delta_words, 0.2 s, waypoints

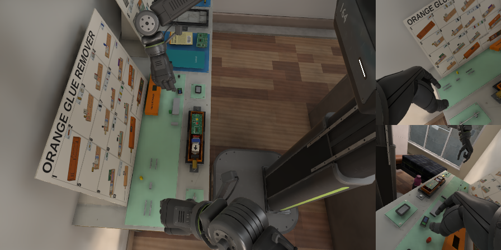R -31 642 469, 30 95 2, 6 0 -100, 10, tips 12 23 104, 13 56 106, 5 37 62, -8 34 56, -18 33 50. L -9 559 79, 1 98 21, 100 1 -6, 17, tips 13 -18 105, 13 -60 106, 6 -36 63, -8 -33 56, -18 -33 50. Base. Camera 687, 2 89 45, 100 -2 0

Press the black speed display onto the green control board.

R right 12 down 10 away 1 ccw 1 tipright 5 close 1t500500500i499500499m499500500r500501499l500500499 L right 0 open 1t500500500i500500500m500500500r500500500l500500500 B500500500
